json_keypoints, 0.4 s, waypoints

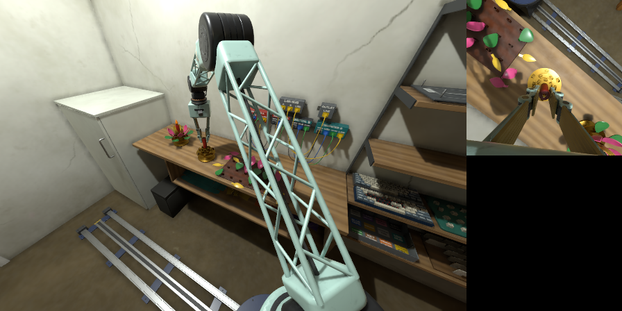R 971 60 154, -1 0 -100, 29 96 -1, 26. Base. Head -20 37. Camera 62 181 682, 75 -27 -60, -34 -94 0
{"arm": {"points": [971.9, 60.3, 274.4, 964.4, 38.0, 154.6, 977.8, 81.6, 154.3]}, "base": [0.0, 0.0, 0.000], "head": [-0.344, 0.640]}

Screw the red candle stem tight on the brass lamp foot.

{"arm": {"points": [971.9, 58.6, 274.5, 955.7, 47.4, 154.6, 986.3, 70.0, 154.4]}, "base": [-0.1, 0.0, 0.000]}
